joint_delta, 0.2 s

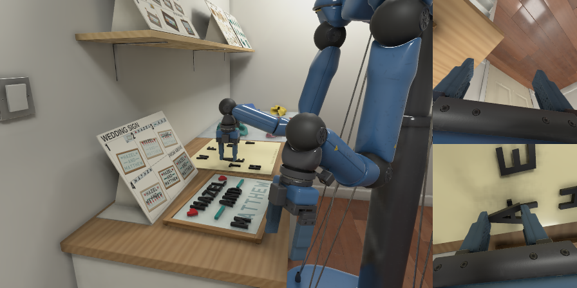R joints 6 7 105 0 -112 -79, 466 -258 49, 0 -1 -100, -95 30 0, 49. L joints 37 0 124 0 -112 -19, 374 435 108, 17 12 -98, -30 95 7, 94. Torso joints 677. Base. Camera 501 944 463, 1 -96 -28, -100 -1 -2

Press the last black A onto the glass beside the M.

R425492510505497577490 L501500500501500500500 B500500500
